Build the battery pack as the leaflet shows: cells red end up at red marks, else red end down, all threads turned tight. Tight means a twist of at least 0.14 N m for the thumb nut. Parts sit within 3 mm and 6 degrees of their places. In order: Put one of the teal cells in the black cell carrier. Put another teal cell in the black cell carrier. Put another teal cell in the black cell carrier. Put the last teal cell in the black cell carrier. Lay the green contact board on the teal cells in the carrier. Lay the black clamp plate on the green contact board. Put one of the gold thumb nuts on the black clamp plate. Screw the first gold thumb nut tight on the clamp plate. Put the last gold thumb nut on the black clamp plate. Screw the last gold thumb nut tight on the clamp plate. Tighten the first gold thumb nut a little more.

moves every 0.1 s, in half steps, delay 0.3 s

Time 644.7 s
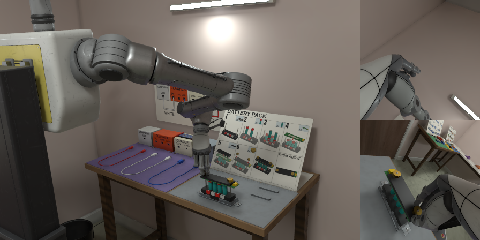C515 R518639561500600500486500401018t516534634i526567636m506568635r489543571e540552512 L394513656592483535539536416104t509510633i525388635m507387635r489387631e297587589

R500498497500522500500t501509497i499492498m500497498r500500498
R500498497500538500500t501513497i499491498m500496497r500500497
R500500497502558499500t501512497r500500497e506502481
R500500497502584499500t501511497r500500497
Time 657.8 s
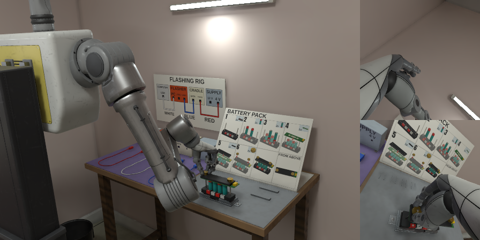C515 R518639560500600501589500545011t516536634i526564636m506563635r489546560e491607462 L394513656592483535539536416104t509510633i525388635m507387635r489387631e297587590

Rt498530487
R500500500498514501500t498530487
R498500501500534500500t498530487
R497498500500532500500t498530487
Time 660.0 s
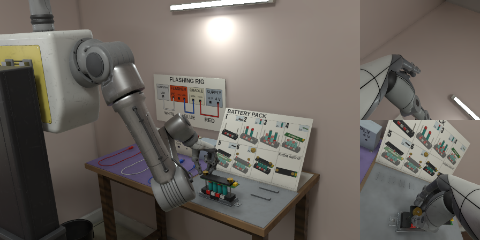C515 R518638561501600500588500548025t515530634i526571636m506571635r489545563e492607462 L393513657592483535539536415104t509510633i525388635m507387635r489387631e297587590

R500500497502434503500r500500502
R502500496502452503500
R502502496501472502500
R500504497501488502500
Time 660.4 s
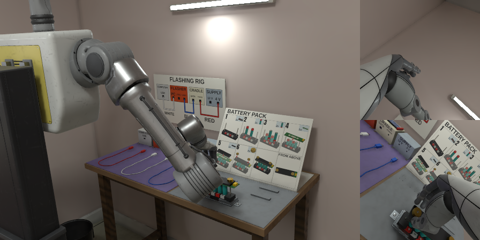C515 R518638561501600499549501587028t515528634i526573636m507573636r489543570e509593451 L394513656592483535539536416104t509510633i525388635m507387635r489387631e297587590

R498504497
hold
R499500498500500500500
hold
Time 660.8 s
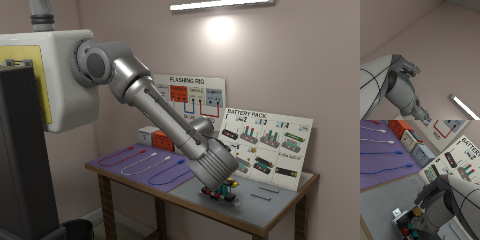C515 R518639561500600499527500596028t515529634i526573636m507573636r489543571e516585448 L394513656592483535539536416104t509510633i525388635m507387635r489387631e297587590

hold
hold
R502500496t500502501i500496500m500497500
Rt501504501i500494500m500495500
R502498496502498499500t501505500i500493500m500495500
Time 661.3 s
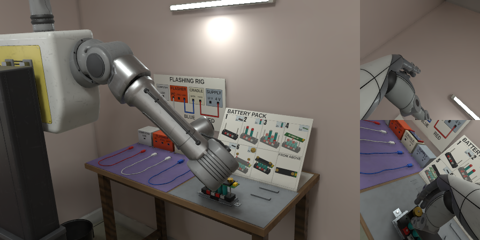C515 R518639561500600500527500596028t515529634i526573636m507573636r489543571e516585448 L394513656592483535539536416104t509510633i525388635m507387635r489387631e297587590

R500498497t501506500i500493500m500494500
R499498498500500500500t501506500i500493500m500495500
Rt500501500i499498499m500494500
R499500498t501503499i499495498m500499499
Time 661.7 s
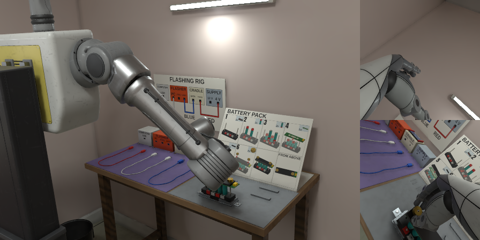C515 R519639561500600500526500596020t515532635i526567636m507568636r489543571e516585448 L394513656592483535539536416104t509510633i525388635m507387635r489387631e297587590

Rt502515495i498491497m500495497r500501499
Rt503526491i498486496m499491495r500500497
Rt503530489i497484495m499488495r500500497
Rt503528489i496484494r500500497
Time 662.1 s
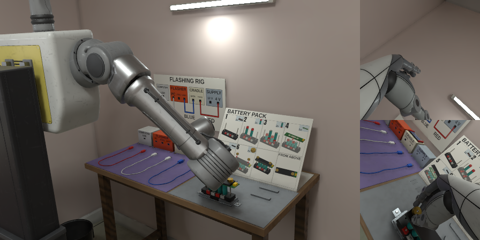C515 R519639561500600500526500596016t516533635i526565636m507564636r489543571e517584448 L394513656592483535539536416104t509510633i525388635m507387635r489387631e297587590

Rt503529488i496483493r500500497
Rt503532487i496482493m500488494r500500497
Rt503532487r500500497
Rt503532487r500501497
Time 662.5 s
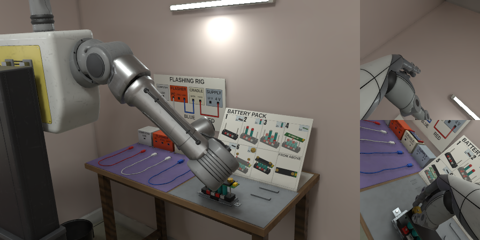C515 R519639560500600500526500597012t516535634i527564636m506562635r489543568e517584448 L394513656592483535539536416104t509510633i525388635m507387635r489387631e297587590

R499498498500504500500t503532486r500501497
R499498498500520500500t503532486r500501497e481520504
R499498498500534500500t503532487r500501498
R497498500500526500500t503531487
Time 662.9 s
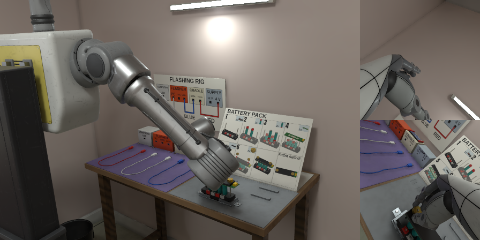C515 R519639560500600500526500597011t516536635i527563636m506562635r489544564e517584448 L394513656592483535539536416104t509510633i525388635m507387635r489387631e297587590

R499498498502512499500t503531487r500502499
Rt503531486i495483493
Rt503532487
R500498500500504500500t503531487
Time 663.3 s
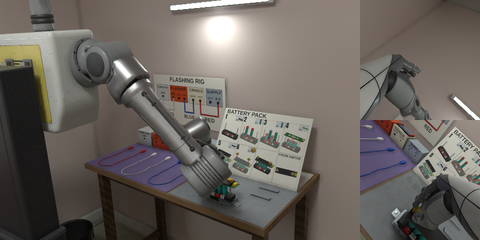C515 R518639560500600500541500591011t516536634i527563636m506563635r489545561e512589449 L394513656592483535539536416104t509510633i525388635m507387635r489387631e297587590

R500498500500520500500t503531486
R499498498500534500500t503532486
R499498498499526498500t503532486
R499498498499512498500t503531487m499486493
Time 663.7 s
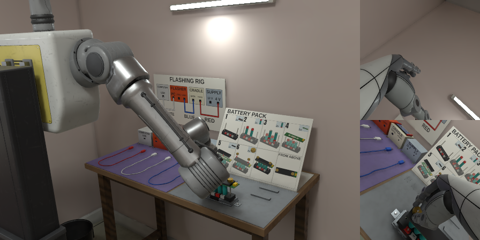C515 R519639561500600501543499590012t516536634i526564636m506563635r489547560e510590449 L394513656592483535539536416104t509510633i525388635m507387635r489387631e297587590

Rt503531487
Rt503531487
R502498499500504500500t503531487
R502498499500520500500t503531487
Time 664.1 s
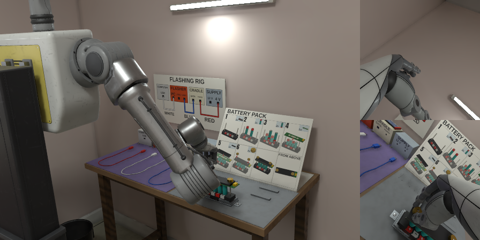C515 R518639561500600500557500582012t516536634i526563636m506564635r489547560e505596451 L394513656592483535539536416104t509510633i525388635m507387635r489387631e297587590

R499498498500534500500t502531487
R499498498500528500500t502531487
Rt502531487
Rt502531487
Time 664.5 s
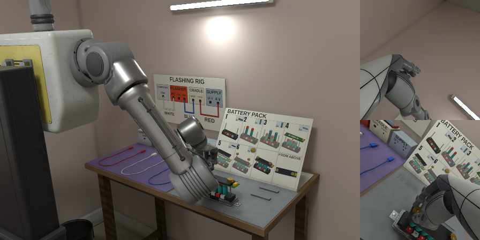C515 R519639561500600500562500579011t516536634i526563636m506563635r489547560e503597452 L394513656592483535539536416104t509510633i525388635m507387635r489387631e297587590

Rt502531487
Rt501524491i497487495m500490496
Rt500508498i499495499m500497499
Rt500499500i500501500m500501500
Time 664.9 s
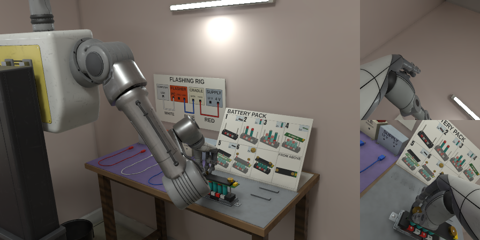C515 R519639561500600500571500571011t516536634i526563636m506563635r489547560e499600454 L394513656592483535539536416104t509510633i525388635m507387635r489387631e297587590

hold
R499500498i499501500
Rt500500499i499501500m500501500
Rt500499500i500503500m500503500
Rt499495499i500508499m500508500r500499503
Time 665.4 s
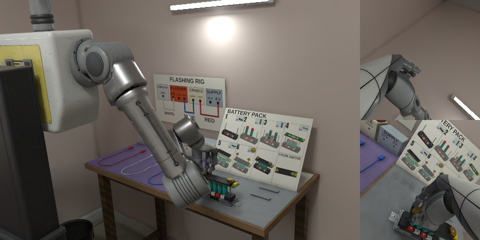C515 R519639561500600500571500571016t516533635i527565636m506564635r489547560e499600454 L394513656592483535539536416104t509510633i525388635m507387635r489387631e297587590

Rt499494500i500509499m501509500r500499505
Rt500497500i499505499m501505500r500499506
Ri499501500m501501500r500499506
Rt500501500i500499500r500499505
Rt500501500i500499500r500498504
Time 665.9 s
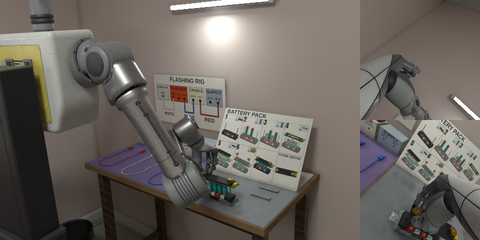C515 R519639561500600500571500570027t515529634i526572636m506571635r489546563e499601454 L394513656592483535539536416104t509510633i525388635m507387635r489387631e297587590

hold
R499496498
R499494498
R500490497
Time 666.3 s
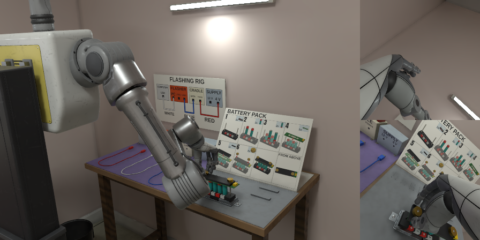C515 R519639561500600500571500570028t515528634i526573635m507572635r489544570e499601454 L394513656592483535539536416104t509510633i525388635m507387635r489387631e297587590

R500486497
R500482497500498500500e514492502
R502478496500492500500e523486498
R504478495500484500500e532476489
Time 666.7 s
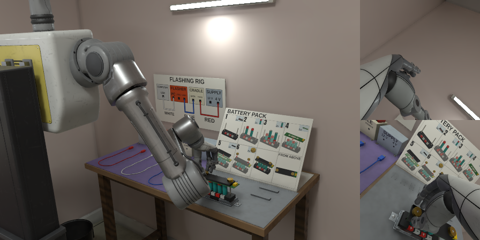C515 R518638561500600500571500570028t515529634i526573635m507572635r489543571e499600454 L394513656592483535539536416104t509510633i525388635m507387635r489387631e297587590

R507480492500470500500e542462476
R512484489500458500500
R515488487500448500500
R515490484501442502500
